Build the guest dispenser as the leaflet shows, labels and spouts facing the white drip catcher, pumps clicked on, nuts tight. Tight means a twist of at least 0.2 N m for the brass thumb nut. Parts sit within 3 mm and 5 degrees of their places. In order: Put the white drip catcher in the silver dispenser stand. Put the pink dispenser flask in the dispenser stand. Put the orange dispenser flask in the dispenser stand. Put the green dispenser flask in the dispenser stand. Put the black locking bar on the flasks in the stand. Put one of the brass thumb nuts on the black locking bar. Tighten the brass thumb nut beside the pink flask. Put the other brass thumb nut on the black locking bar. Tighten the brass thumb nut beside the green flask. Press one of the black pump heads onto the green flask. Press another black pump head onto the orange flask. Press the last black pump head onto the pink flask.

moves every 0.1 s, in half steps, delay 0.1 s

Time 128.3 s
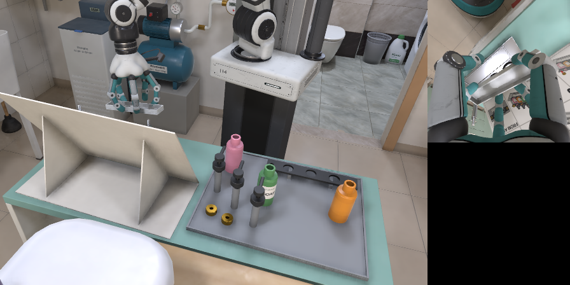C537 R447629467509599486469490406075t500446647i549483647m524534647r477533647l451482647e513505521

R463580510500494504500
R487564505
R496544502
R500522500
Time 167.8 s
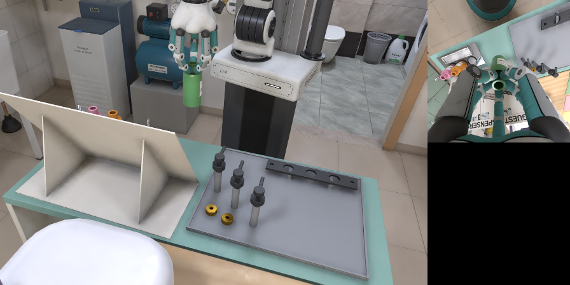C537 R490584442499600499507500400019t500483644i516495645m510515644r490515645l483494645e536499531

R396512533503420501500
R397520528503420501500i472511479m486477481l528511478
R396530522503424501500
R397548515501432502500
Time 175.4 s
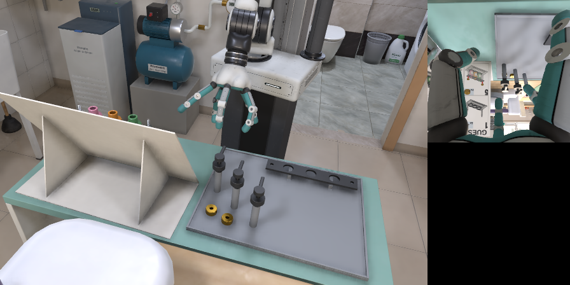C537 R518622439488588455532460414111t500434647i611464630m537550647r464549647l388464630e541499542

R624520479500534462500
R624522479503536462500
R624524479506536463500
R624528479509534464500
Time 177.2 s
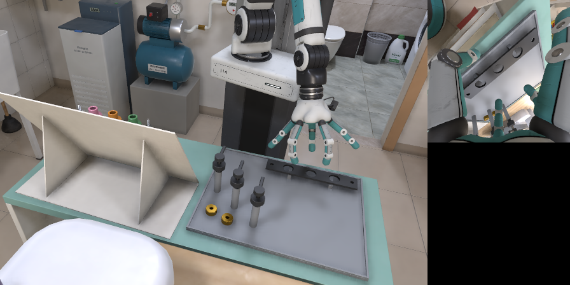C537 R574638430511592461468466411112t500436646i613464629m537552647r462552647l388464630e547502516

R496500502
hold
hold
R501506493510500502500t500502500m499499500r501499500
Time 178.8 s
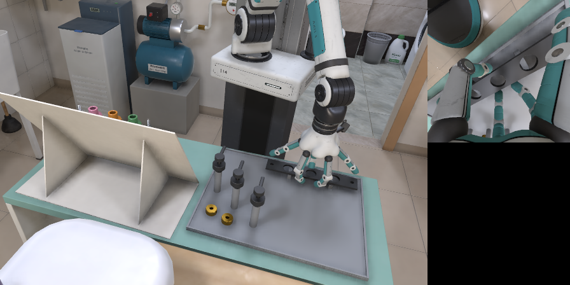C537 R575651424500600500471501404050t500468646i613464629m520527647r481527647l388464630e554514491

Rt500502500m498497500r502497500
Rt500511496i498501502m494492497r505492497l499500499
Rt500523488i496501504m488483490r512483490l502501502
R499492503t500527484i494502505m486480487r514480487l506502505
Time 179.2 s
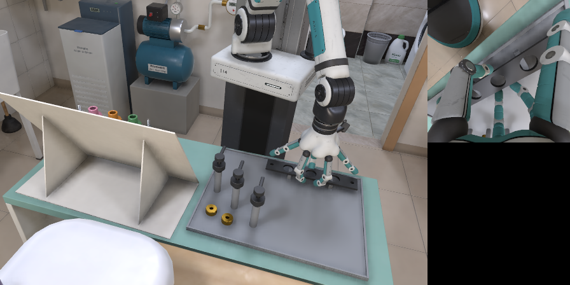C537 R575651424500600500471500404044t500470646i611464631m518525646r482525646l389464630e554514491

R499484503t500523487i493502506m489482490r511483490l506502505
R499470503t500523488i494502505m491482491r509483491l506502505
R499458503i494502505l506502505
R499456503t500522488i496501503l506502505
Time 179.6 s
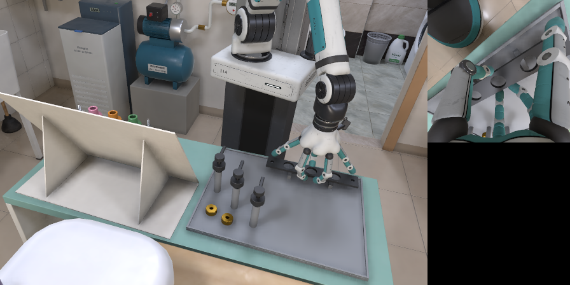C537 R575648424500600500471500404041t500472645i604466637m515524645r485524645l395466636e554513493

R498464501
R499478503m492482491r508482492l502501501
Ri499500501
Rl501500501
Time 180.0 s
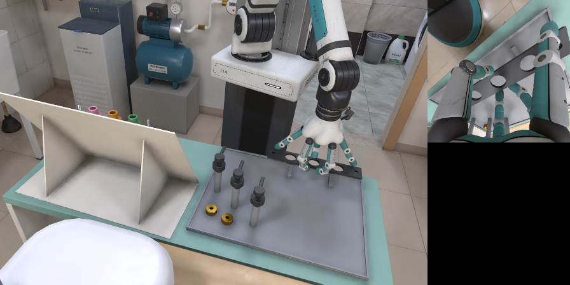C537 R575641424500600500471500404041t500472645i601467639m515524645r485524645l401468640e552510497

Rr508482491l504501502
Rt500521489m493482491r507482491
hold
Rm493482492r507482492l503501502
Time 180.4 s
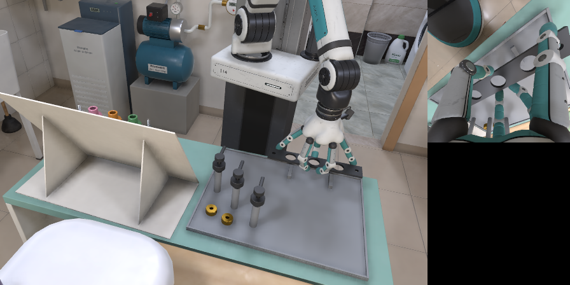C537 R575641424500600500471500404041t500472645i600468640m516524645r484524645l405469642e552510497

Rr506483492l504501502
R496494502
R485478506
R464462509t500520490m494483492r505483492l502501501
R430452518l502501501
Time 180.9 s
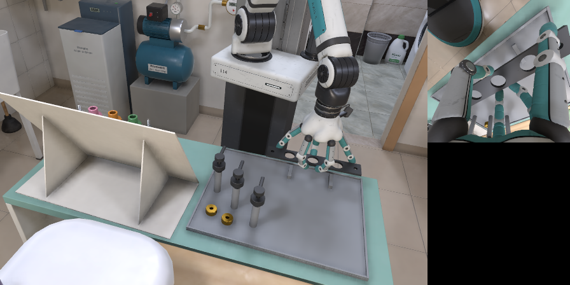C537 R573638424500600500471500404041t500472645i600467640m516524645r484524645l408469644e552509498

R400452524
R382458529t500520490
R378466529m494484493r504483493l502501501
R376472530
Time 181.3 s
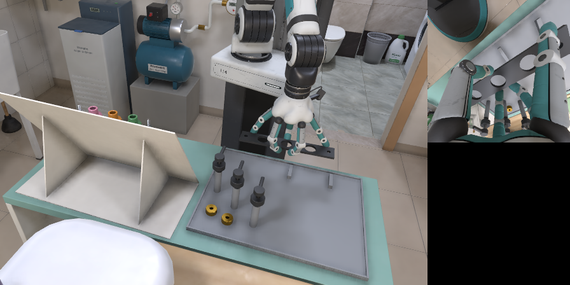C537 R552629429501600500471500404041t500471645i600467640m517523645r484524645l409470644e544504508

R373476529499500503500
R372478530
R372480530t500519491m495484493r503483493
R372482530
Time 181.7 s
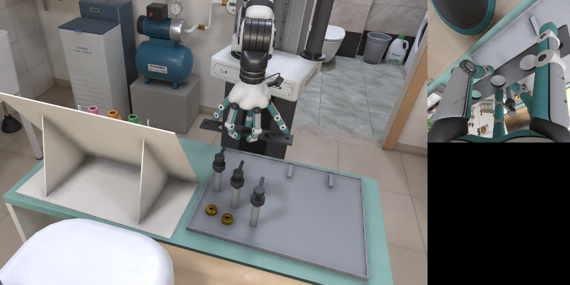C537 R522624435501600499471500404041t500471645i600467640m517523645r484523645l409470644e536501517

R372484530
R372486530501498502500
R372488530t500519491m496485494
R372488530r502484494
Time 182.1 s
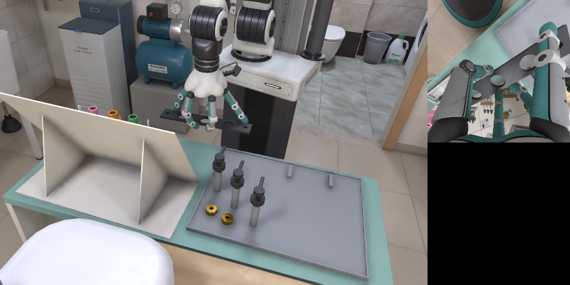C537 R495621441501600499472500404041t500471646i600467640m517523645r484523645l409469644e530502518

R370490531t500518491
R370492531
R370494531502500504500
R372496530
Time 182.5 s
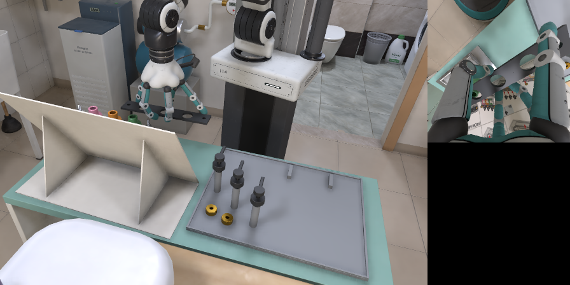C537 R471620446501600500472500404041t500471646i600467640m517523646r484523645l409469644e524503516

R372498530
R380504528
R392508526
R425514521m497486494r501484494
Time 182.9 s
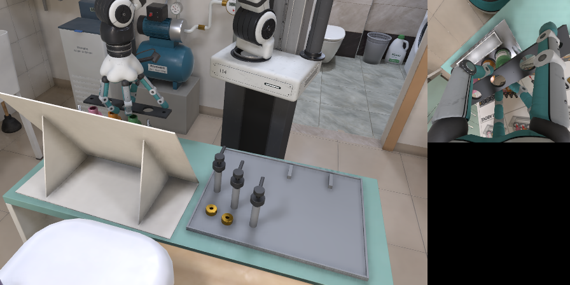C537 R445620452500600500472500404041t500471646i600467640m517523646r484523645l409469644e512507512

R456518511
R482512505
R496504502
hold
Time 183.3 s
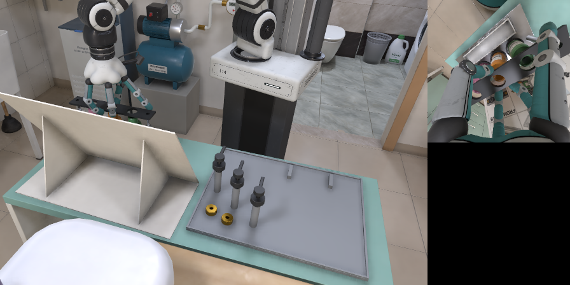C537 R436623454500600500472500404041t500471646i600467640m517523646r483523645l409469644e505511510

hold
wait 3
R504498503
hold
hold
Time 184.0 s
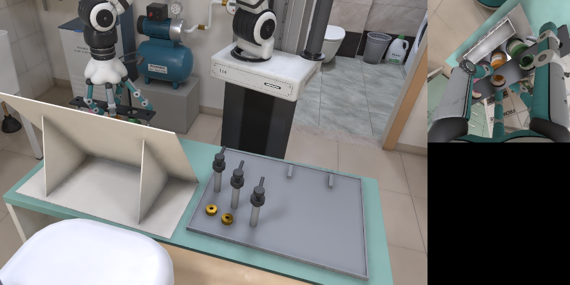C537 R437623454500600500472500404041t500471646i600467640m517523646r483523645l409469644e506511510

hold
R500502500
R500508500500498500500
R500512500
R501512502
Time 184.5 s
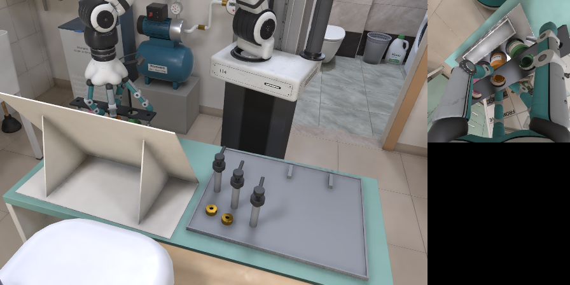C537 R437624453500600500472500404041t500471646i600467640m517523646r483523645l409469644e505511510

R501508502
R501504502m498486495r500484494
hold
hold
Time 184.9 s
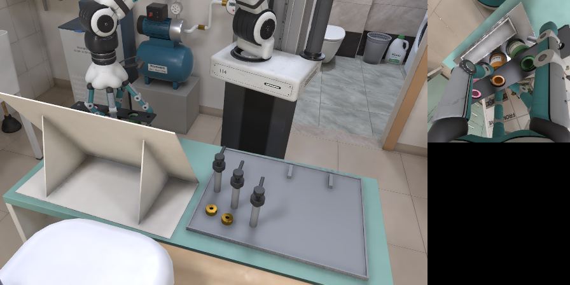C537 R437626453500600500473500404041t500471646i600467640m517523645r483523646l410469645e504512509

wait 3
R501506502
R501514502
R501518502
R501514502
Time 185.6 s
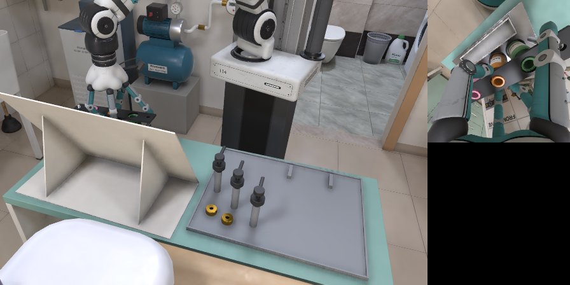C537 R437628453500600500472500404042t500471646i600467640m517523645r483523646l410469645e504512509

R501508502
R501504502
R501502502
hold
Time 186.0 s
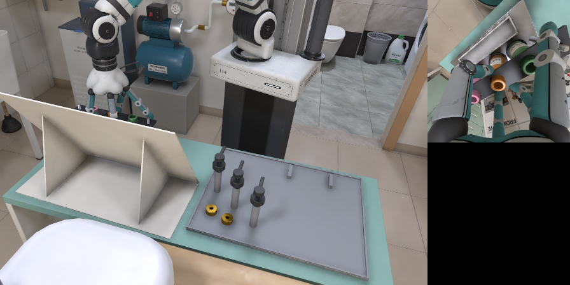C537 R437630453499600500472500404042t500471646i600467640m517523646r483523646l410469645e503513508

hold
R502500504499500498500
hold
Rm499486495
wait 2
Rt500515494i499501501m498492498r503490497
Rt500498502i495502503m508505504r491502503l502503501
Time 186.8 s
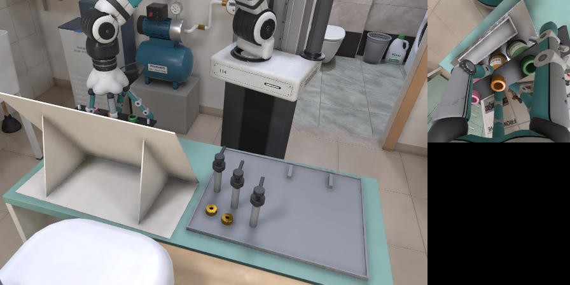C537 R437630453500600500472500404042t500471646i600467640m517523646r483523646l410469645e503513508

Rt500471507i491503505m519521506r481520506l503503502
Rt500449503i491503504m528537504r472537504l504503501
R498500501t500449498i491503503m524537499r476539499l504502501
Rt500469495i494502502m518529495r483529495
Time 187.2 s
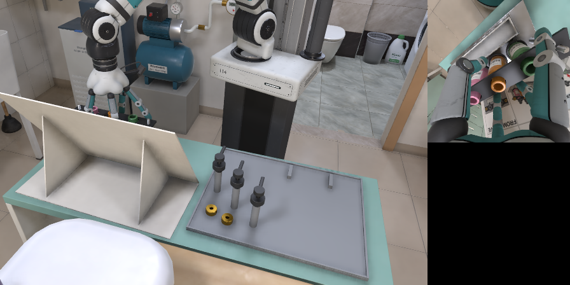C537 R437630453500600500472500404094t500443653i592470645m534542652r466541652l412470646e503513508

Rt500486496m511517494r489518495l502502501
Ri497501501
Rt500497499l502503502
Ri497502502m501502500
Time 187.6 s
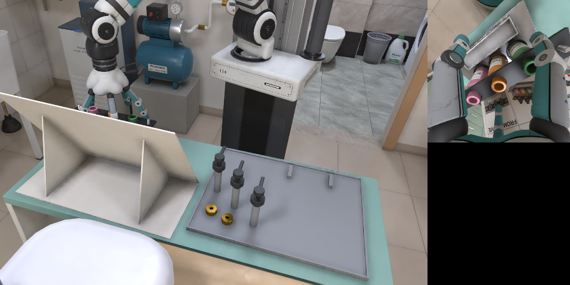C537 R437630453500600500472500404158t500411647i587471646m552571647r448572647l413470646e503513508

R500486500t500508500i496502501m498497500r502497500l506503501
R503466501t500513500i493503501m495493501r504494500l509504501
R521446496496496505500i491504500m494491500r506492500l511505500
R550432488489488513500t500508499i490505499m494492499r506492499l511505500
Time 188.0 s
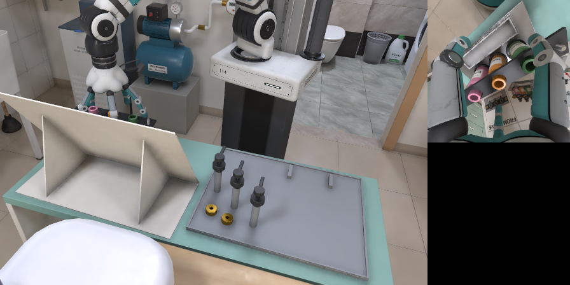C537 R437626453500600500472500404149t500420647i580473647m549567647r451568647l420472647e506510510

R579432479481476523500t500505499i491504499m494492499r506492499l510504499
R595444471474464532500t500505500i491503500m494492500r506492500l510504500
R602460463471454535500t500504500i490503500m494491500r506492500l510504500
R601468457470448538500t500505500i489503500m493491500r506491500l510504500
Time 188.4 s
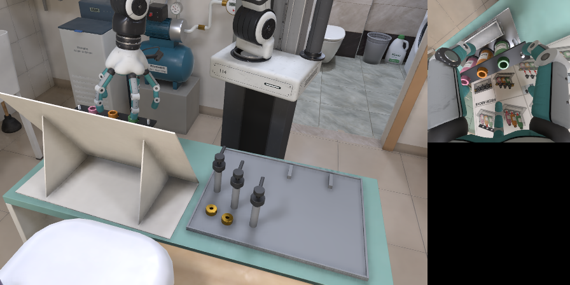C537 R451615448486598486490484402129t500427646i570477647m542558646r457559647l432478646e522502520

R600474449474444533500t500507500i489504500m493491500r507491500l511503500
R599476442483442529500t500508500i489504500m493491500r507491500l511503500
R598480432491442522500t500508500i489504500m493491500r507491500l511503500
R597484423500440518500t500508500i489503500m493491500r507491500l511504500
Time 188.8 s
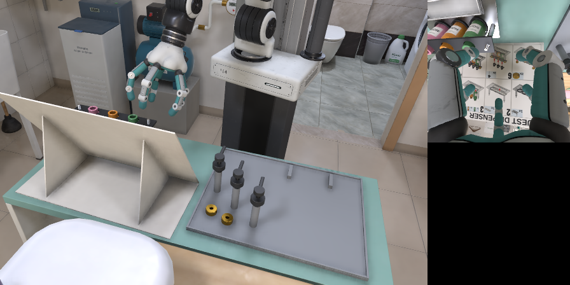C537 R475608435473587458539471413103t500436646i555482647m533546647r466547647l446482646e537499534

R592490417506440515500t500508500i489503500m493490500r507490500l511504500
R589494411509440513500t500509500i489503500m493490500r507490500l511504500
R583500408518442509500t500510500i489504500m493490500r507490500l511503500
R574504403531442504500t500510500i495502500m497496500r503496500l505501500
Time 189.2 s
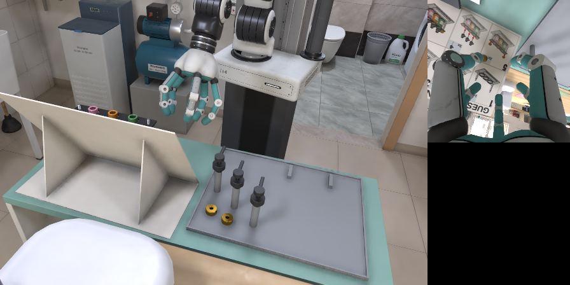C537 R495606417482587453575481437077t500447646i542486647m525534647r474535647l459487647e536500526

R562510407542446499500t500511500i495502500m498497500r503496500l504501500
R551514415546452494500t500511500
R541518423547456491500t500505499i491503498m494492498r506492498l509503498
R534524431543462491500t500501500i499500500m500499500r500499500l500501500
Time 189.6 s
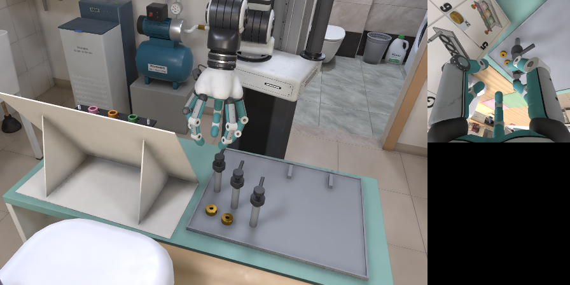C537 R507608401495596474593495462062t500459647i537488647m522531647r478531647l464488647e532505507

R530530435540470491500t500502500m500501500r499500500l499500500
R524548442534476492500t500507498i492503497m495494497r505493497l508503497
R519574450528482493500t500516494i478507490m487482490r513482490l522507490
R512584467518488495500t500500501i502499501m502502501r499502501l498499501
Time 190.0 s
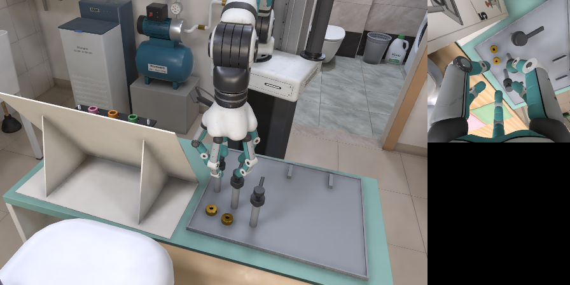C537 R515618386504600507599497486048t500465645i530490645m518525645r482525645l471491644e529527475

R505576488508496498500
R501556502
R500538504
R499522503
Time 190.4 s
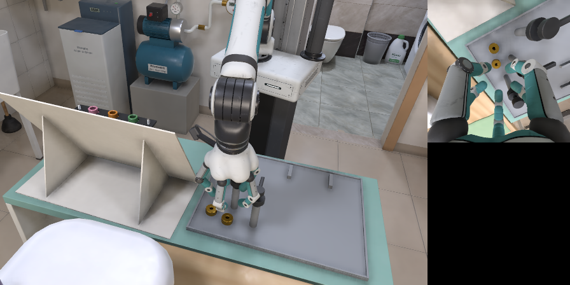C537 R516632383505599514599496489054t500464647i533489646m520528646r480527646l468489646e528534469

Ri501500500r499501500
hold
hold
hold
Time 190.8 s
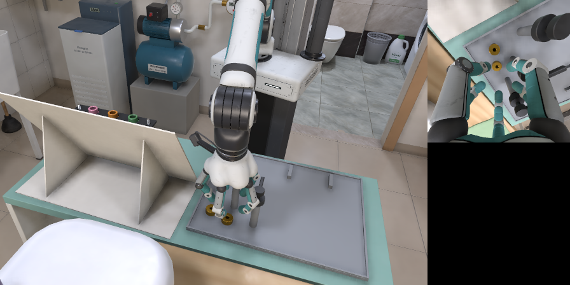C537 R516635383505599513599496489057t500463647i535489647m521529646r479529647l466489646e528535468

hold
hold
R497498504
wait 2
R499496503
hold
Rt500501500i499500500
R499514503500498500500t500504500i496501500m498497500r502497500l503501500
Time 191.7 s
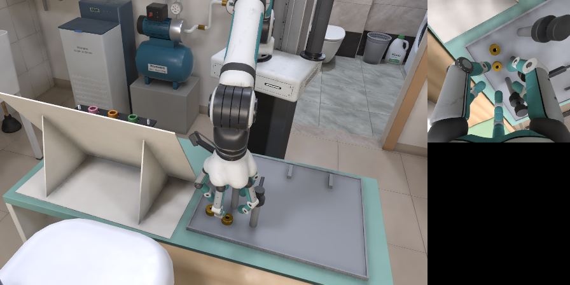C537 R516635383505599513599496489057t500463647i535489647m521529646r478529647l466489646e528534468

R500538504t500505500i495502500m497496500r503496500l504501500
R500556504500498500500t500505500i495502500r503496500l504501500
R500558504498496501500t500505500i495502500m497496500r503496500l505501500
R500550504t500504500i496501500m497496500r503496500l504502500
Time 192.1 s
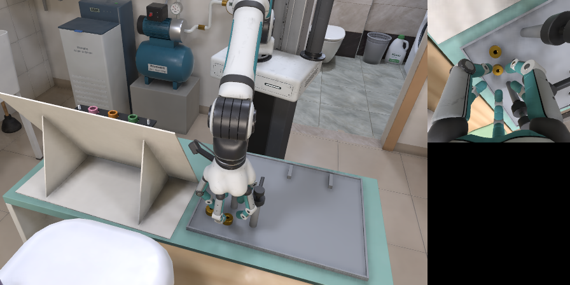C537 R516642383505599513599496490048t500468647i530490647m519526647r481526647l469490646e528537466

R502538504t500502499i498501499m499498499r501498499l502501499
R501520502500498500500t500507497i490503496m494492496r506492496l509503496
R499508503t500501500i499500500m499499500r501499500l501500500
Rt500502499i497501499m498497499r502497499l503501499
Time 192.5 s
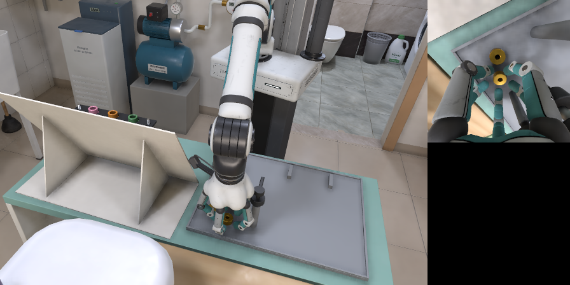C537 R516651383504599513600497492038t500473646i525492646m516522645r484522645l474492645e528541464

Rt500506497i491503496m494492496r506492496l509503496
Rt500498501i502499501m501502501r499502501l499500501
hold
Ri508498504m504506504
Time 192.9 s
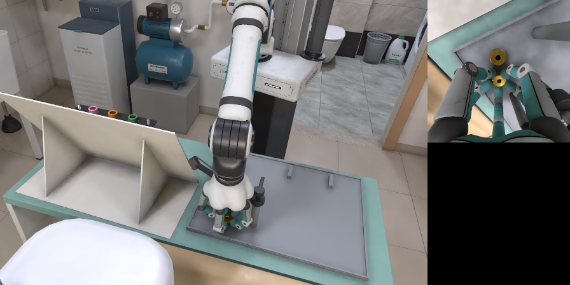C537 R516651383504599513600497492026t500478644i519493644m512517643r488516643l480494643e528541464

Ri504499502m502503502
Ri501500501m501501501
Rt500503501i496501500m498497500r502498501l502501501
Rt500505500i494502499m497495499r504495500l506502500
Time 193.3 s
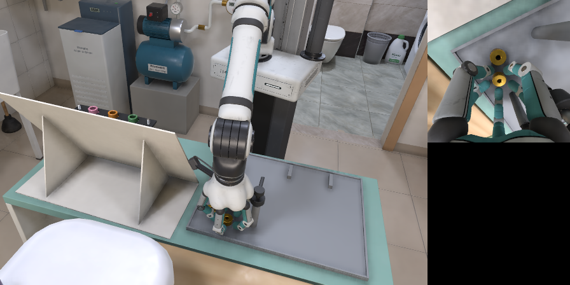C537 R516651383504599513600497492038t500473647i526492647m516522647r485522647l475492646e528541464

R499500503t500505500i494502499r503496500l504501500
Rt500506500i494502500m497495500r503495500l505501500
Rt500505500m497496500r503496500l504501500
Rt500501500i499500500m499500500r500499500l501500500
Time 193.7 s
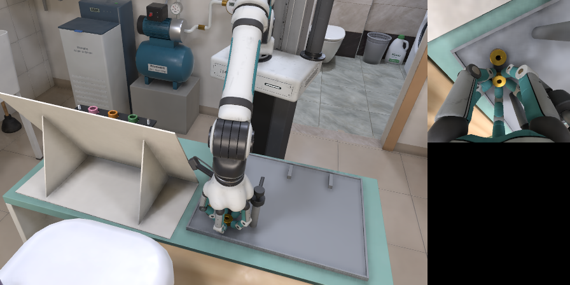C537 R516651383504599513600497492026t500480647i520494647m513517647r488517647l480494646e528541464

Rt500503498i494502497m497496497r503495497l504501498
Rt500506496i490504494m494492494r506492494l509503495
R501494502l509503495
R501488502i491503495
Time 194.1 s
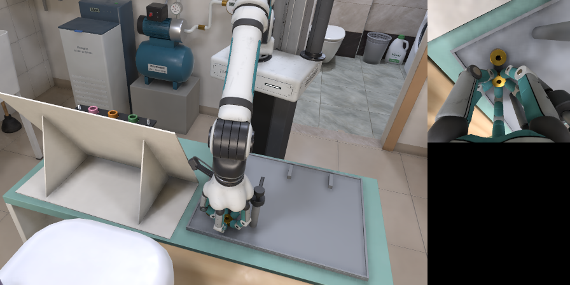C537 R516651383504599513600497492022t500481646i518494646m511516645r489515646l482494646e528541464

R499472503m496493496
R499456503
R499450503
R499456503
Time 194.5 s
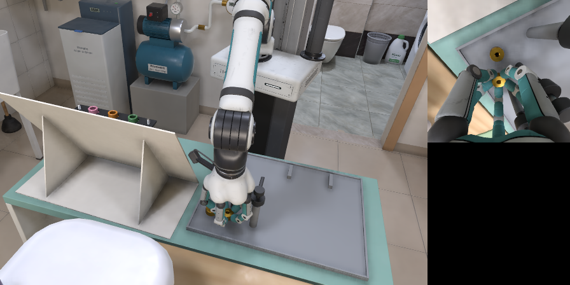C537 R516644383504599513600497492022t500481646i518494646m511516645r489515646l482494646e528538466

R499470503
hold
R499494503
hold
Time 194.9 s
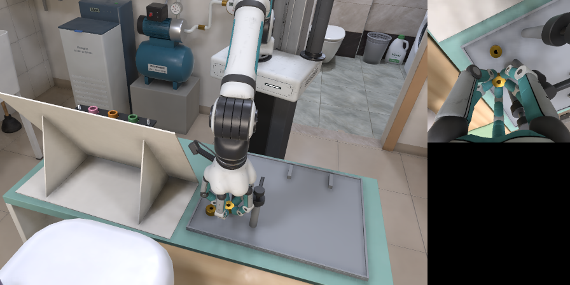C537 R516640383504599513600497492022t500481646i518494646m511516645r489515646l482494646e528536467

hold
R499494503
R499476503
R499452503
R499418503
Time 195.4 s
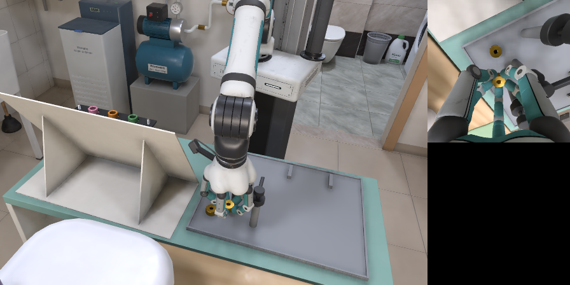C537 R516639383504599513600497492022t500481646i518494646m511516645r489515646l482494646e528536468

R497392508498500501500
R488386524490500503500t500506497i491504495r505492495l509504495
R475398547483500506500t500505497i492504495m496494497r504493496l508504495
R455422575483498506500
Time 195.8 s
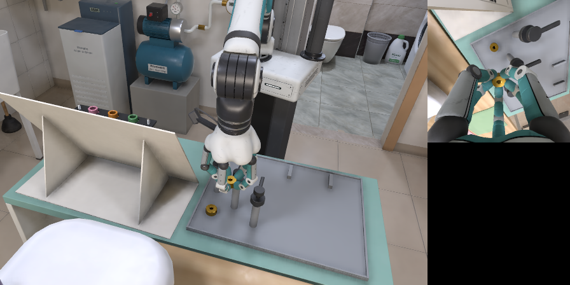C537 R515619384503599510600497492022t500481646i518494646m511516645r489515646l482494646e529526475

R437444596487496505500
R423466603492494502500
R416478604498492501500t500506497i490504495m495492495r506491495l510504495
R411488602500492500500t500507497i489504494m494491494r507490494l511504494
